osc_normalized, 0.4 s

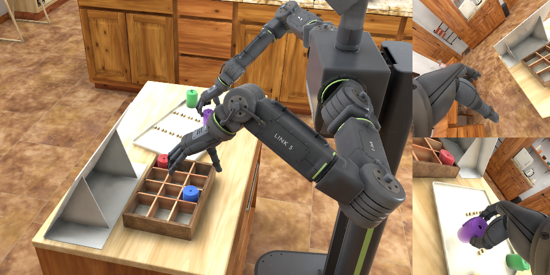R 448 -336 875, 0 0 -100, 98 22 0, 41, tips 13 13 104, 20 66 105, 5 66 105, -8 33 50, -18 33 45. L 422 400 1192, 0 1 -100, -100 0 0, 81, tips 13 10 103, 18 -89 104, 3 -90 105, -11 -90 102, -24 -88 86. Base. Camera 341 1166 1809, 6 -82 -57, -100 -9 1

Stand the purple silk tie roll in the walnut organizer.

[0.005, 0.530, 0.177, 0.000, 0.000, 0.000, 0.29, -0.004, -0.050, 0.008, 0.000, 0.026, 0.005, 0.003, 0.019, 0.006, 0.001, 0.013, 0.004, -0.004, 0.009, 0.002, -0.002, 0.000, 0.001, 0.000, 0.000, 0.000, -1.00, 0.000, 0.000, 0.000, 0.000, 0.000, 0.000, 0.000, 0.000, 0.000, 0.000, 0.000, 0.000, 0.000, 0.000, 0.000, 0.000, 0.000, 0.000]
